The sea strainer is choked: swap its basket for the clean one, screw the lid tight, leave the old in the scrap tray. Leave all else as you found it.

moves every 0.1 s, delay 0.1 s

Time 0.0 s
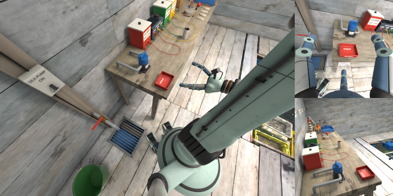C563 R556607334427540556568529568142t500418647i571541647m429541647e559508285

hold
B500499501
B499496502
B498491504
B497486506
B496482508
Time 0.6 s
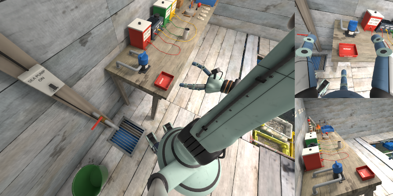C563 R556607334427540556568529568142t500418647i571541647m429541647e560508285

B496478510
B495475512
B494472513
B494469514
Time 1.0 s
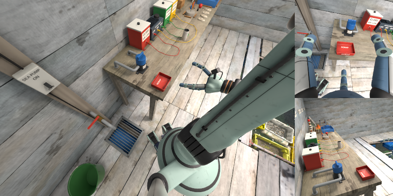C563 R556607334427540556568529568142t500418647i571541647m429541647e561508285

B494466515
B493465516
B493464516
B493463517
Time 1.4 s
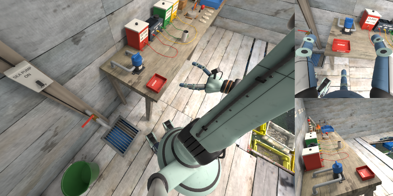C563 R556607334427540556567529568142t500418647i571541647m429541647e561508285

B493463517
B492463517
B493464517
B493465516
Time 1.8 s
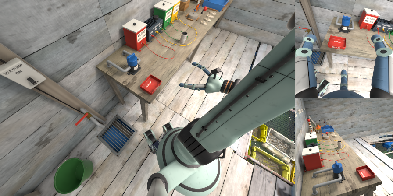C563 R556607334427540556568529568142t500418647i571541647m429541647e561508285

B494468515
B494470514
B494473512
B495476511
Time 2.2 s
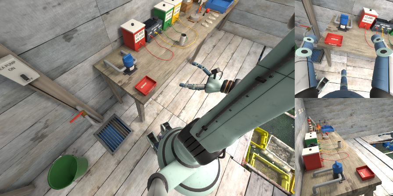C563 R556607334427540556567529568142t500418647i571541647m429541647e560508285

B496480509
B497484507
B498488506
B498492504
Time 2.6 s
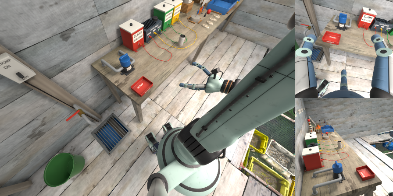C563 R556607334427540556567529568142t500418647i571541647m429541647e559508285

hold
B502498501
B505494503
B509488506
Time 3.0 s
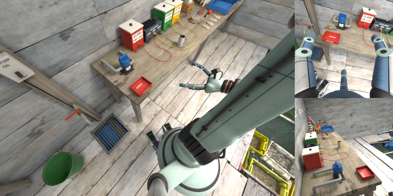C563 R556607334427540556567529568142t500418647i571541647m429541647e560508286

B512483509
B515479512
B518475514
B521472516
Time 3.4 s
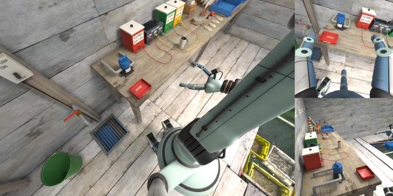C563 R556607334427540556568529568142t500418647i571541647m429541647e560508287

B524469517
B525466519
B526465520
B527464520
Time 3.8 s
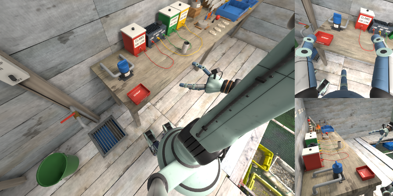C563 R556607334427540556568529568142t500418647i571541647m429541647e560508287

B527464520
B526465519
B526466519
B524468518
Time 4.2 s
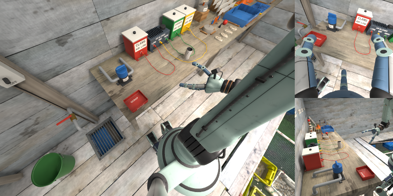C563 R556607334427540556567529568142t500418647i571541647m429541647e560508287

B522470516
B519473514
B516478513
B514482511
